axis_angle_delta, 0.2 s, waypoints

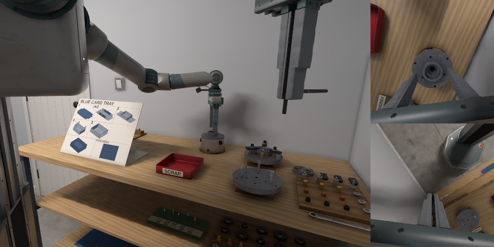R 426 -358 371, 0 0 -100, -6 100 0, 4. L 704 378 129, 0 0 -100, 31 95 0, 78. Base. Camera 167 -599 390, 35 91 -21, 93 -36 1

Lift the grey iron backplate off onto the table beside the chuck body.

right rotation: -0.99 0.12 0.03 0.1; gripper: 0.0
left position: 0.0 0.1 0.0; rotation: 0.33 -0.65 0.69 0.1
base: 0.0 0.0 0.0
